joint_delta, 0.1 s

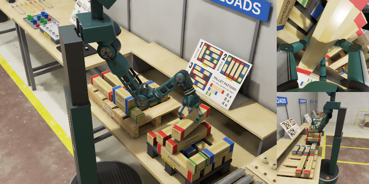R joints 33 27 110 -17 -100 -161, 440 -272 310, 0 1 -100, -49 87 1, 69, tips 0 -49 153, 34 20 152, -35 20 151. Torso joints 669. Base. Camera -315 -1627 1520, 27 78 -56, 95 -33 -1

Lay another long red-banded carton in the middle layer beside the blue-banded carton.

R545550398491553526485t500523496i493484497m503485498 B500500500
